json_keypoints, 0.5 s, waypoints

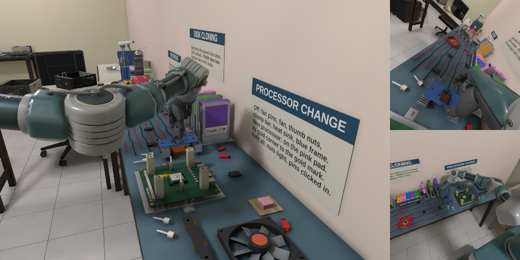R 626 27 87, 1 3 -100, 4 100 3, 59, tips 15 10 124, 23 83 126, 6 84 125, -10 40 66, -21 39 59. Base. Camera 371 -772 429, 34 86 -38, 93 -37 -1
{"arm": {"points": [625.2, 23.9, 207.4, 624.3, -12.5, 86.5, 627.8, 66.5, 88.5], "thumb": [15.3, 9.6, 124.5], "index": [23.3, 83.3, 125.5], "middle": [6.1, 84.2, 125.0], "ring": [-9.6, 40.1, 65.7], "little": [-21.3, 38.8, 59.4]}, "base": [0.0, 0.0, 0.000]}

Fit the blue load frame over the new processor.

{"arm": {"points": [626.1, 23.2, 176.5, 625.3, -13.1, 55.5, 628.2, 65.8, 57.6], "thumb": [15.4, 9.3, 124.5], "index": [23.3, 83.5, 125.5], "middle": [6.1, 84.1, 125.5], "ring": [-9.6, 40.0, 65.5], "little": [-21.2, 38.8, 58.6]}}
